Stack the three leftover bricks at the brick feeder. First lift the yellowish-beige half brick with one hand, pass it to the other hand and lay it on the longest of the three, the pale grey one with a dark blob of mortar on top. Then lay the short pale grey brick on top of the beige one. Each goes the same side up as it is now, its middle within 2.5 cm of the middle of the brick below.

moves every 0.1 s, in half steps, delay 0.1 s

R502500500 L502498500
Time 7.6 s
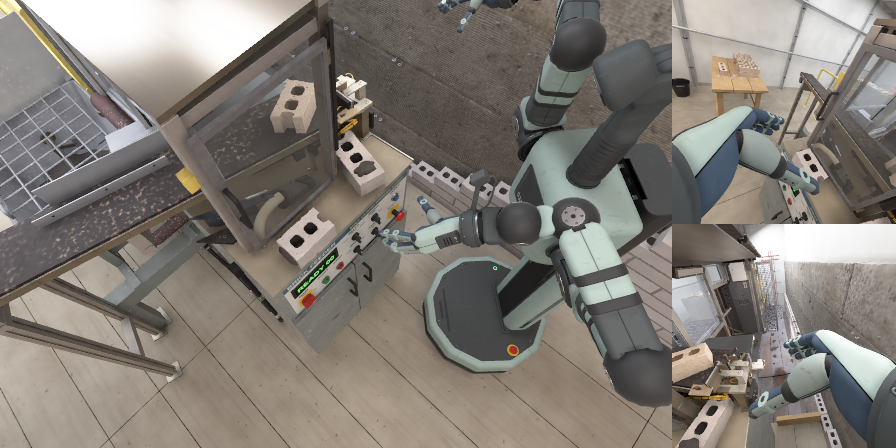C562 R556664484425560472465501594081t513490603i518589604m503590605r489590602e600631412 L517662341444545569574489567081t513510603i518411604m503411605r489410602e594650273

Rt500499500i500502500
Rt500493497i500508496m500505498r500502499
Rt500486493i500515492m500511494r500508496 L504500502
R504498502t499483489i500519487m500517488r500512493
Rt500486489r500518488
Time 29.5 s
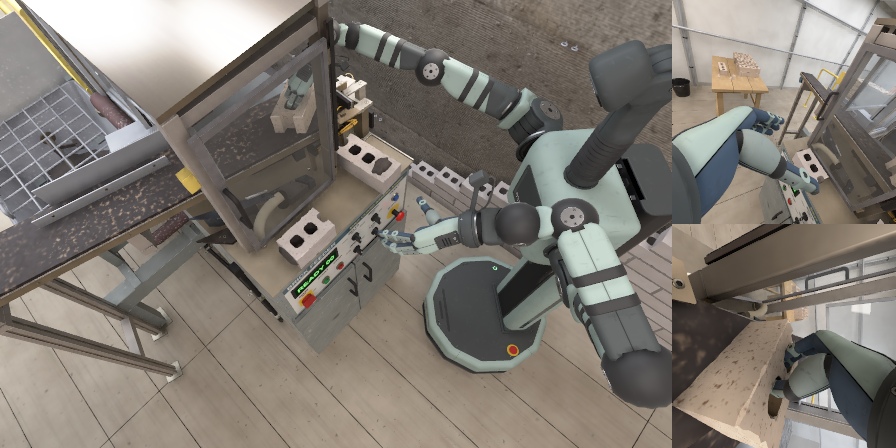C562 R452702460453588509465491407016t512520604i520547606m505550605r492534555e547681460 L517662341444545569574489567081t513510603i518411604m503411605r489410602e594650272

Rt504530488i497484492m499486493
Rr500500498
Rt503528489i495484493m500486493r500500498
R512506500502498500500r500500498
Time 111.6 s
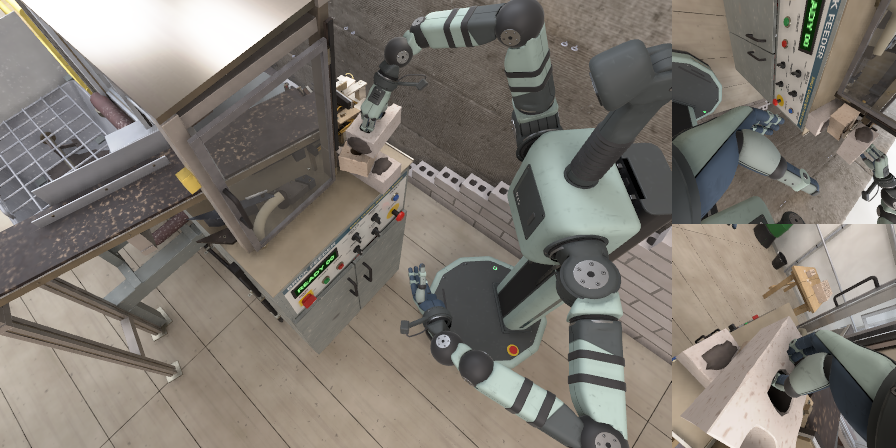C562 R506712442491599509441502419013t512527604i519553605m504553605r492536547e581635436 L529727339488471595512405473081t512511603i518411604m503410605r490410602e599705249

hold
hold
R504490498
hold
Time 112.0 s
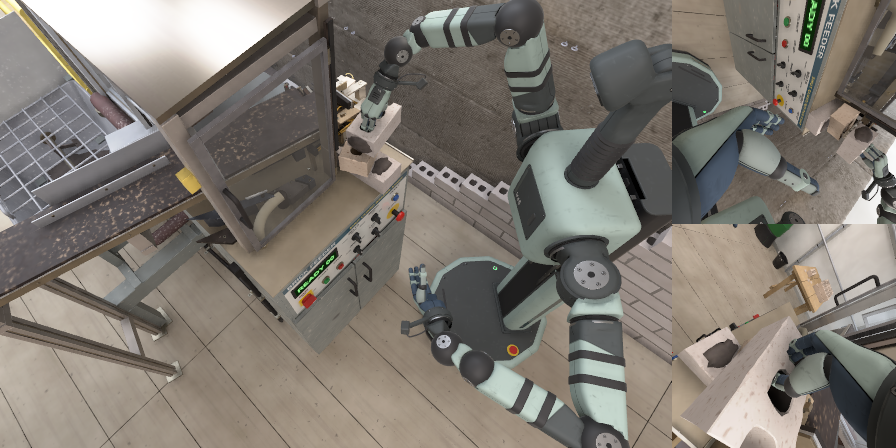C562 R506712442491599510441502419013t512527604i519553605m504553605r492536547e581635436 L529726339488471595513405473081t512511603i518411604m503410605r490410602e599705249

R500492500
R496496500
R488500502498500502500
R484506503
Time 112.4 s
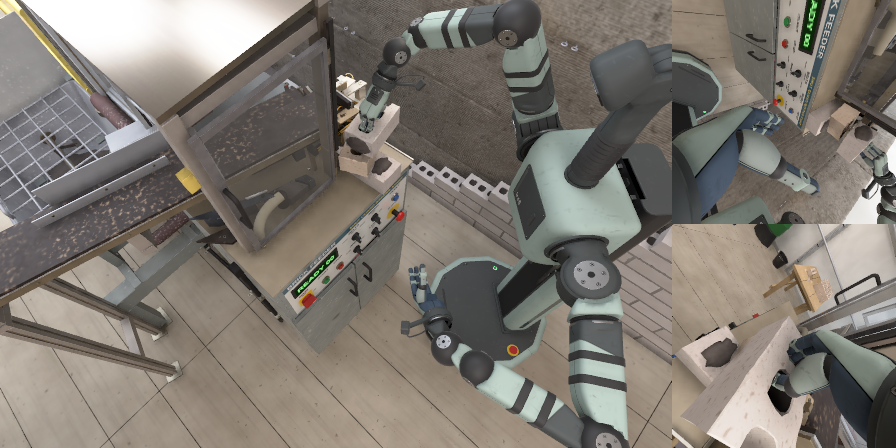C562 R505712442491599510441502419013t512527604i519553605m504553605r492536547e580635436 L529726339488471595513405473081t512511603i518411604m503410605r490410602e599705249

R486508505498500502500
R494510502
R500508500
R504504498
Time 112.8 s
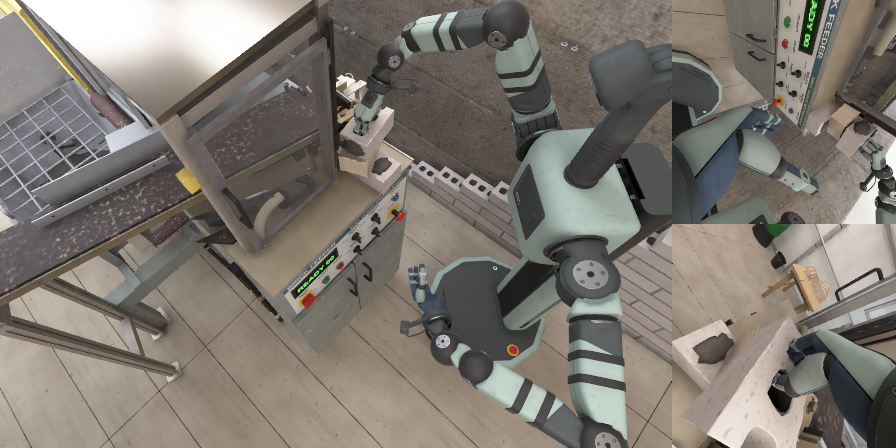C562 R502717443490599508441501419013t512527604i519553605m504554605r492536547e576638439 L528726339488471595512405473081t512511603i518411604m503410605r490410602e599705249

R506498498
hold
hold
R504504498t502521491i499489496m500489495
Rt501508498i500496499m500496499
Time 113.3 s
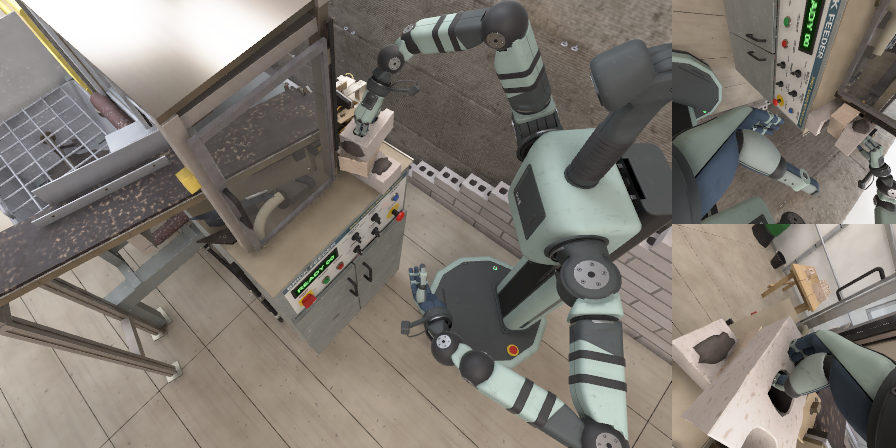C562 R502718443490599508441501419013t512527604i519553605m504553605r492536547e575638439 L529726339488471595513405473081t512511603i518411604m503410605r490410602e599705249

Rt500500499i500501500m500501500
Rt500499500
Ri500501500m500501500
Ri500502500m500501500
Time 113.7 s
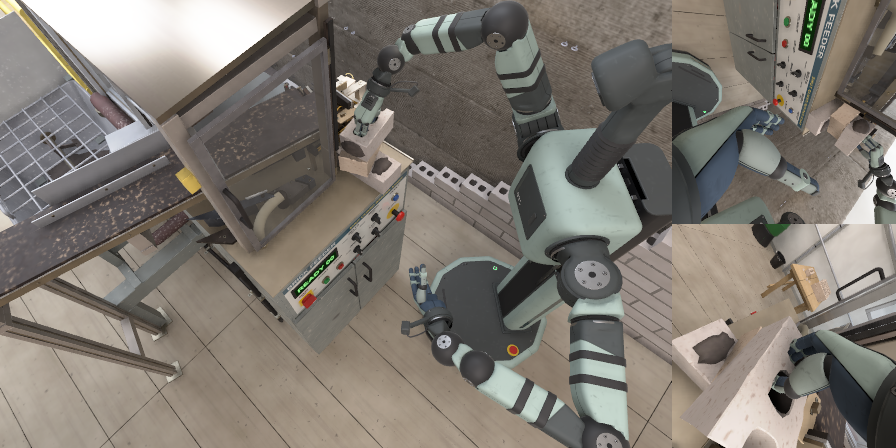C562 R502718443489599508441500419018t511524604i519554605m504555605r492536547e574638439 L529726339488471595513405473081t512511603i518411604m503410605r490410602e599705249

Rt500499500i500504500m500504500
Rt501494500i501508500m500505500r500499502
Ri501508500m501504500r500499504
Rt501496500i502508500r500499504
R504500498m501502500r500499505
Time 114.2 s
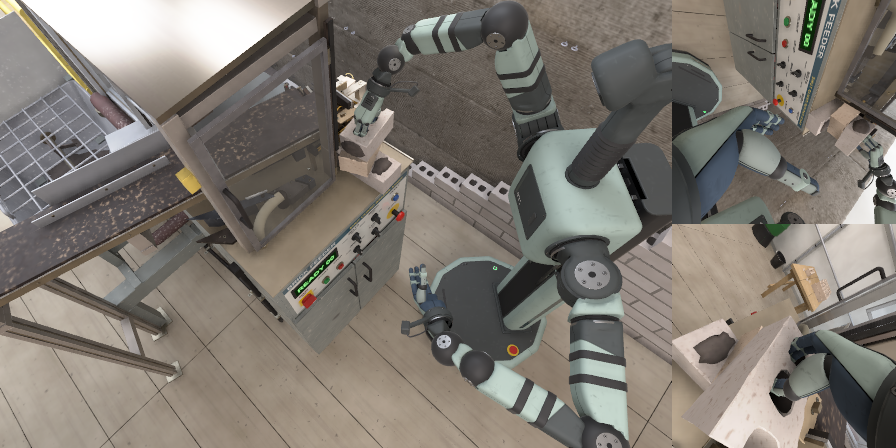C562 R502718443489599508441500419028t512519604i519561605m504558605r492535550e574638439 L529726339488471595513405473081t512511603i518411604m503410605r490410602e599705249

Rm501502500r500499505
Rt500501500i501502501m501502500
Ri501501501
R504500496500498500500m501502500
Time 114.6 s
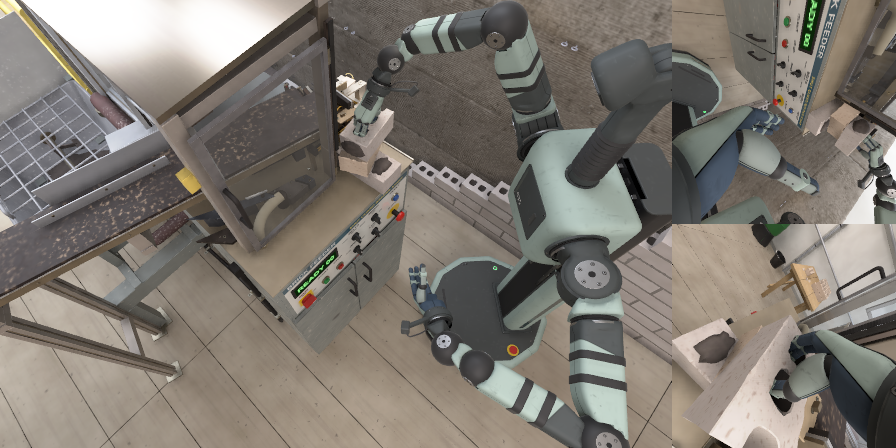C562 R502718443489599508441500420030t512520604i520565606m505559605r492534555e575638439 L529726339488471595513405473081t512511603i518411604m503410605r490410602e599705249

R506498496i501499500
R506490496i501498500
R508476496
R508458496i500498499
R514446497m500499500
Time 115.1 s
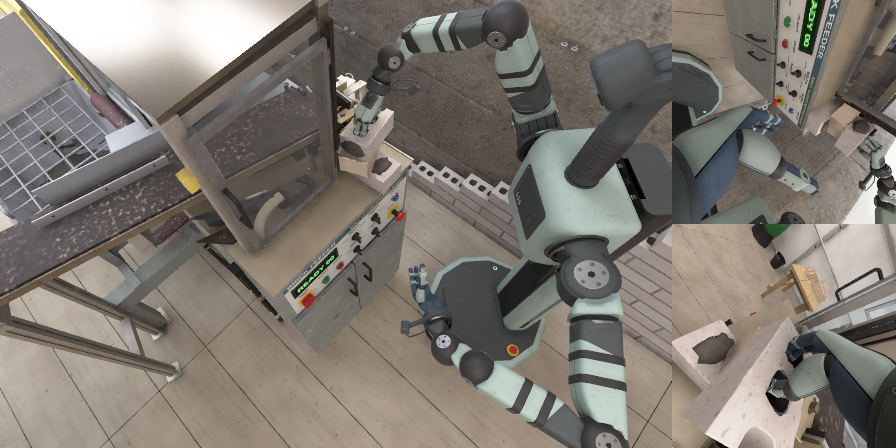C562 R502715442489599508441500419029t513520604i521563606m506561605r492534555e577637439 L529726339488471595512405473081t512511603i518411604m503410605r490410602e599705249

R538446499i500498500
R562452502
R586466503e555476464
R600478504i499498500e544482444
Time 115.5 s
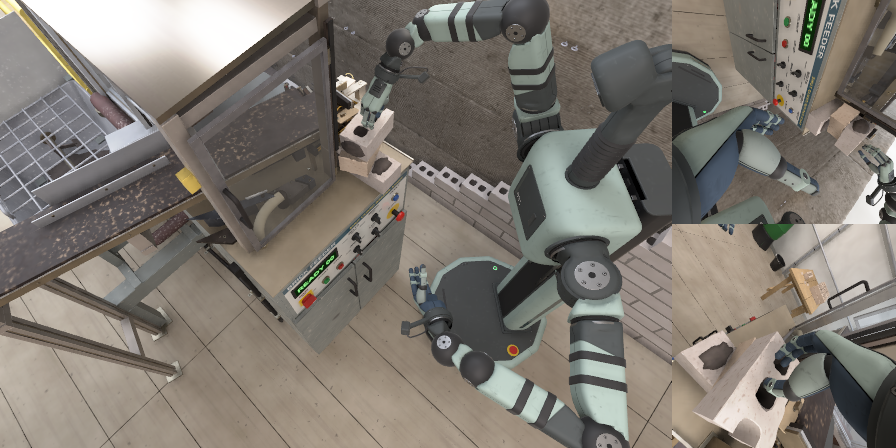C562 R511704442489599508441500419028t512520604i520561605m506559605r492534555e588632435 L529726339488471595513405473081t512511603i518411604m503410605r490410602e599705249

R598484504e532490439
R588486503e520496441
R570490501e508500452
R554492502e503502466
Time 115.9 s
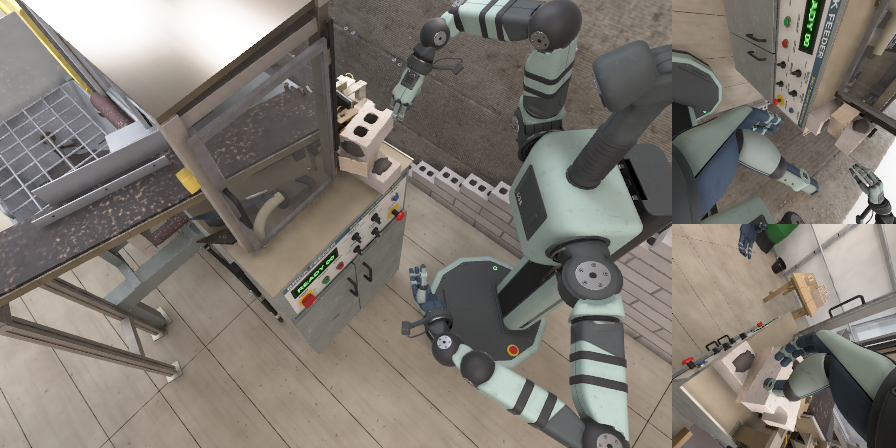C562 R530701442489599508441500419027t512520604i520559605m506559605r492534555e594631422 L529726339488471595513405473081t512511603i518411604m503410605r490410602e598706249

R530496505e499502482
hold
hold
R502500502
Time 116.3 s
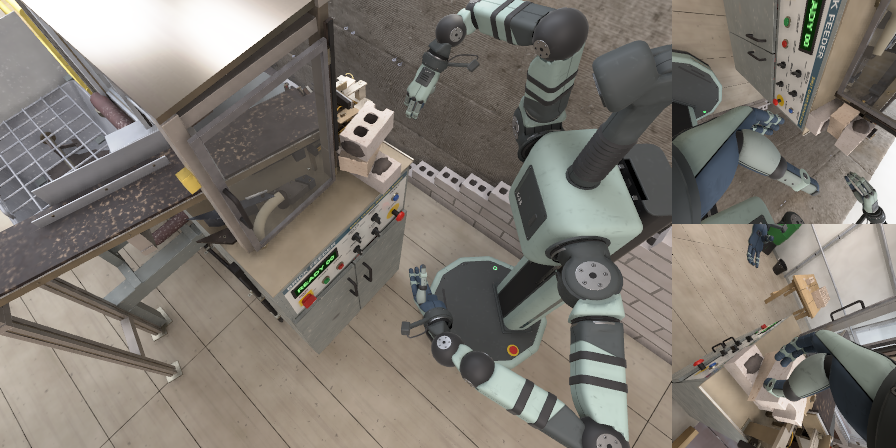C562 R535700442489599508442500419027t512520604i520559605m506559605r492534555e594631420 L529726339488471595513405473081t512511603i518411604m503410605r490410602e598706249

hold
hold
R502502502
hold
hold
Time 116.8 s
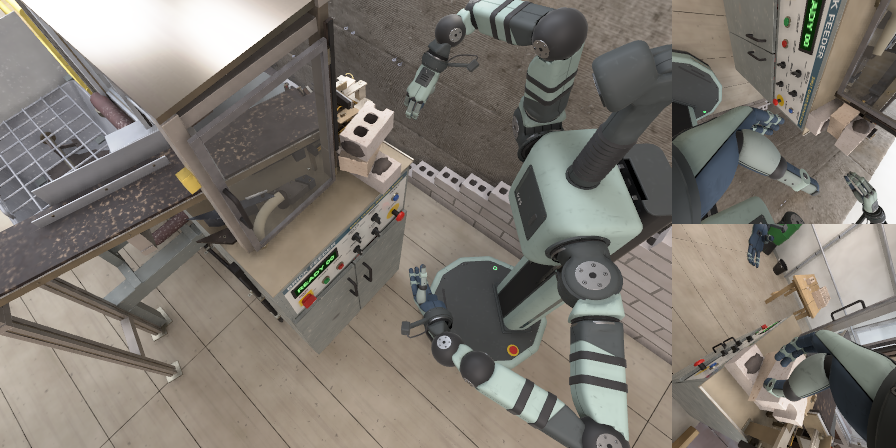C562 R535700442490599508442501419027t512520604i520559605m506559605r492534555e594631420 L529726339488471595513405473081t512511603i518411604m503410605r490410602e599706249

R502502502
hold
hold
R513502516t500496500i500504500m500503500
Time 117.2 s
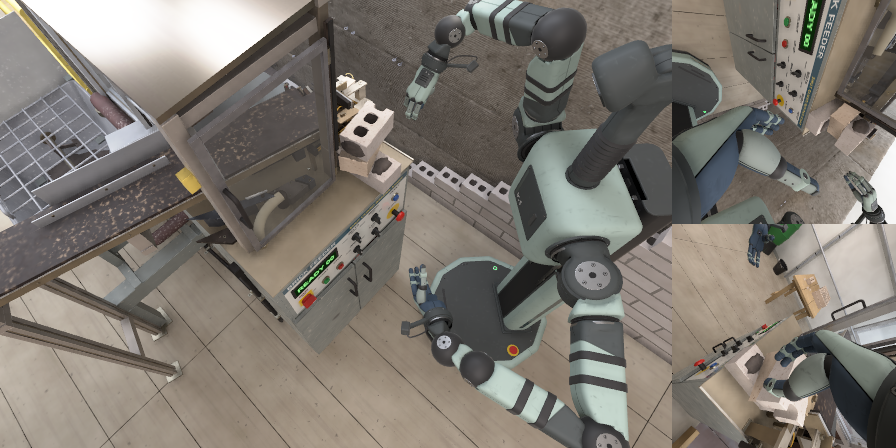C562 R535701442490599508442501419027t512520604i520559605m506559605r492534555e593631420 L529726339488471595513405473081t512511603i518411604m503410605r490410602e599706249

R525506531t500493500i500507500m500507500
R538512547t500490500i500510500m499510500
R546514556t500489500i500511500m499511500e501498532
R548514558t500489500i500510500m500510500e499498534
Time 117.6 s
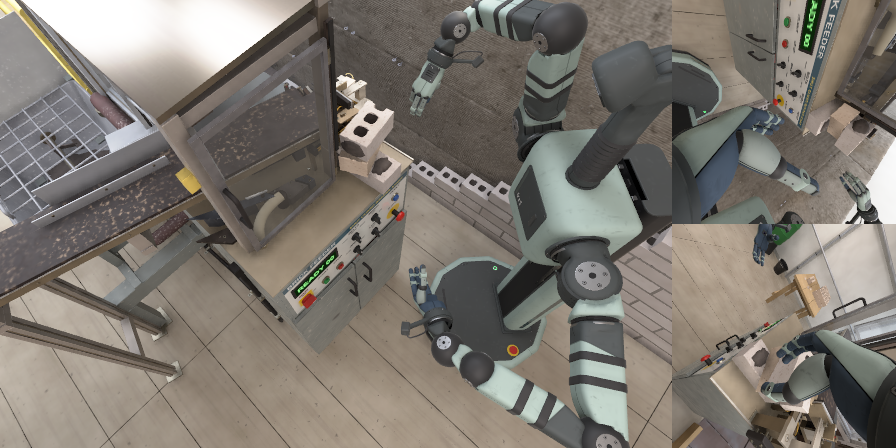C562 R542703451489599508441500419046t512510604i520569605m505569605r492534555e595630425 L529726339488471595513405473081t512511603i518411604m503410605r490410602e599706249

R544514552e499500532
R536512541
R525508529m500501500
R515502517
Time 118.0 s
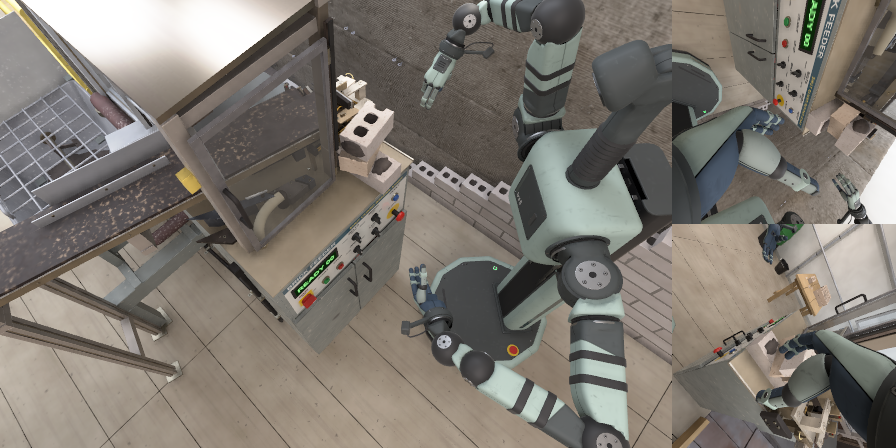C562 R549705459489599508442500419060t512503604i520575605m506575605r492534555e595630430 L529726339488471595513405473081t512511603i518411604m503410605r490410602e599706249

hold
hold
hold
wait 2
R500500500
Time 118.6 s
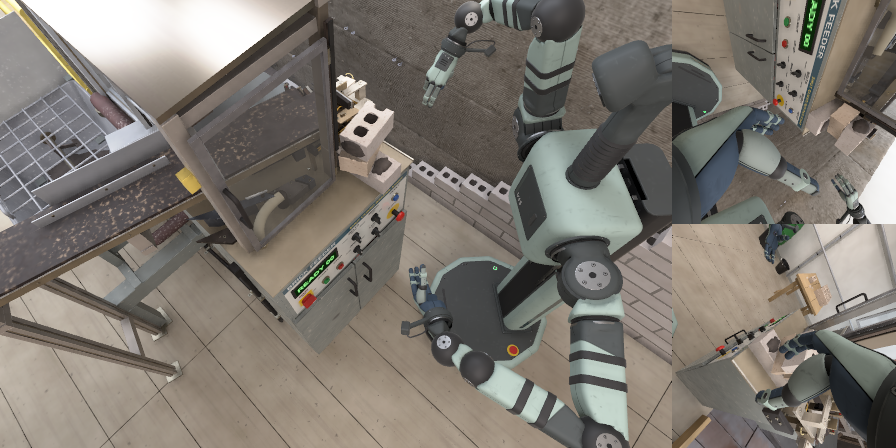C562 R550706460490599508442501419060t512503604i520575605m505575605r492534555e595630431 L529726339488471595513405473081t512511603i518411604m503410605r490410602e598706249

hold
hold
hold
hold
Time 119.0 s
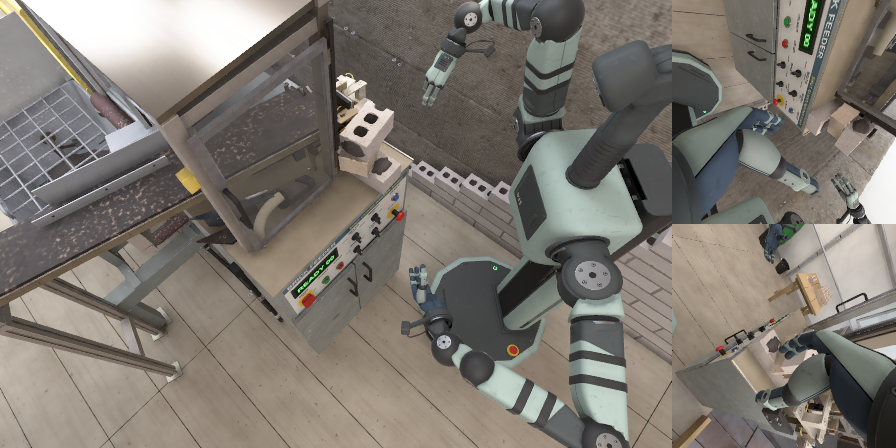C562 R549706460490599508442501419060t512503604i520575605m505575605r492534555e595630431 L529726339488471595513405473081t512511603i518411604m503410605r490410602e598706249

hold
hold
hold
hold
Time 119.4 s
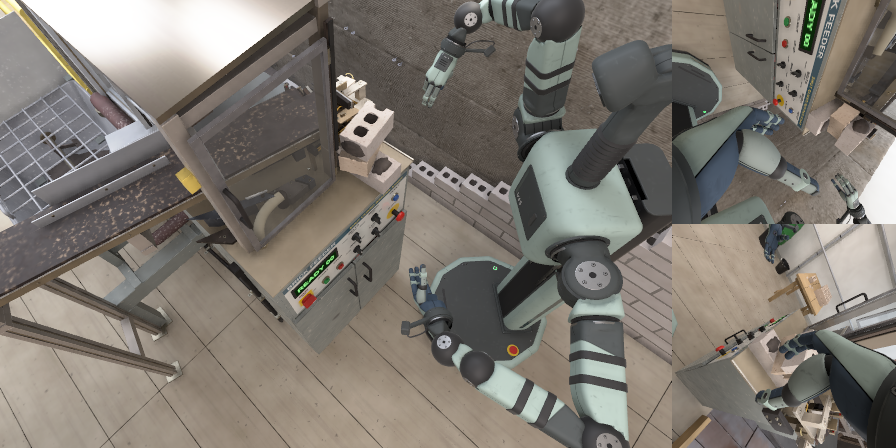C562 R549706460490599508442501419060t512503604i520575605m505575605r492534555e595630431 L529726339488471595513405473081t512511603i518411604m503410605r490410602e599706249

hold
hold
hold
hold
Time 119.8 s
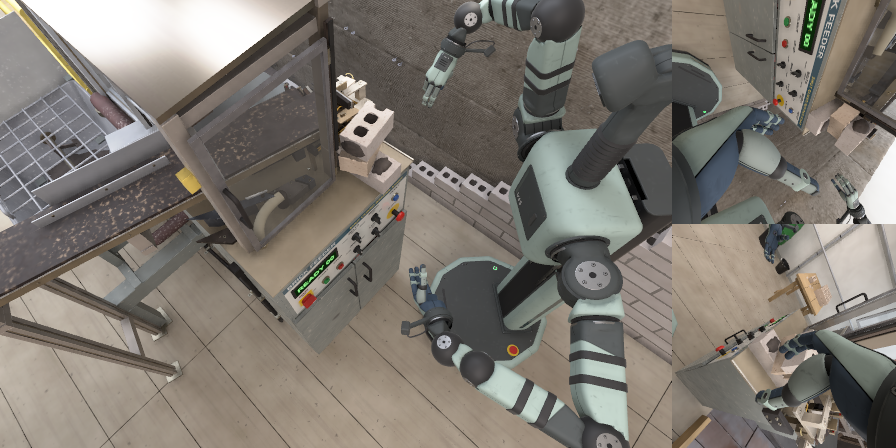C562 R549706460490599508442501419060t512503604i520575605m505575605r492534555e595630431 L529726339488471595513405473081t512511603i518411604m503410605r490410602e599706249

done
